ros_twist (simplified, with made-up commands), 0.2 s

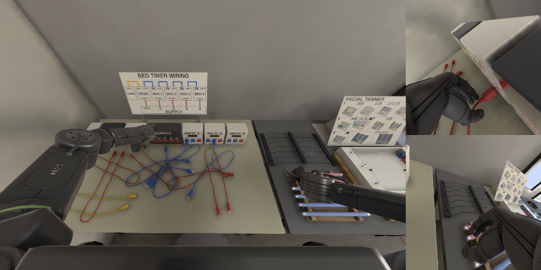R 359 -380 133, 10 10 -99, 71 -71 0, 27, tips 13 19 104, 17 59 105, 3 59 105, -11 59 102, -23 62 91. L 587 363 39, 14 0 -99, -3 -100 0, 18, tips 12 -24 105, 18 -54 105, 3 -54 106, -11 -55 102, -23 -57 92. Base. Head 0 50. Camera 131 -1 706, 64 0 -77, 0 -100 0

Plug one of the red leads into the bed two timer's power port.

right_twist: {linear: {x: 0.000, y: 0.000, z: 0.000}, angular: {x: 0.00, y: 0.00, z: 0.00}}
right_gripper: {position: 0.028}
right_thumb: {thumb_x: 0.000, thumb_y: 0.000, thumb_z: 0.000}
right_index: {index_x: 0.000, index_y: 0.000, index_z: 0.000}
right_middle: {middle_x: 0.000, middle_y: 0.000, middle_z: 0.000}
right_ring: {ring_x: 0.000, ring_y: 0.000, ring_z: 0.000}
right_little: {little_x: 0.000, little_y: 0.000, little_z: 0.000}
left_twist: {linear: {x: 0.000, y: 0.000, z: 0.000}, angular: {x: 0.00, y: 0.00, z: 0.00}}
left_gripper: {position: 0.012}
left_thumb: {thumb_x: 0.000, thumb_y: -0.029, thumb_z: 0.000}
left_index: {index_x: -0.004, index_y: 0.023, index_z: 0.000}
left_middle: {middle_x: 0.000, middle_y: 0.030, middle_z: 0.000}
left_ring: {ring_x: 0.000, ring_y: 0.030, ring_z: 0.000}
left_little: {little_x: 0.000, little_y: 0.026, little_z: 0.000}
cmd_vel: {linear: {x: 0.000, y: 0.000}, angular: {z: 0.00}}
head: {pan: 0.00, tilt: 0.00}
